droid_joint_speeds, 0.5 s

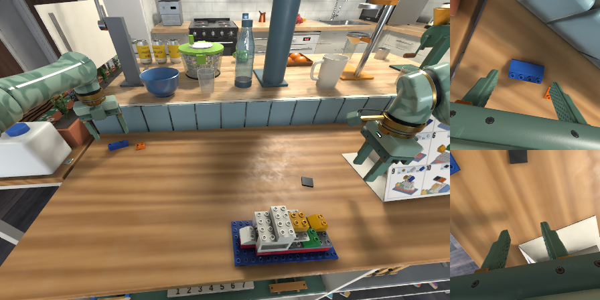R joints 98 47 -75 89 -138 124 83, 581 -286 91, 0 1 -100, 100 8 0, 48. L joints 109 46 -99 43 130 -105 66, 639 492 62, 0 0 -100, 59 -81 0, 80. Torso joints 195. Base. Head 10 42. Camera 215 15 434, 73 13 -67, 17 -98 0

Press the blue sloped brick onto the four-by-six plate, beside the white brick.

[0.00, 0.00, 0.00, 0.00, 0.00, 0.00, 0.00, 0.56, -0.14, -0.03, 0.03, -0.05, -0.08, 0.15, -0.10, 0.27, 0.000, 0.000, 0.000, 0.000, 0.00, 0.00]
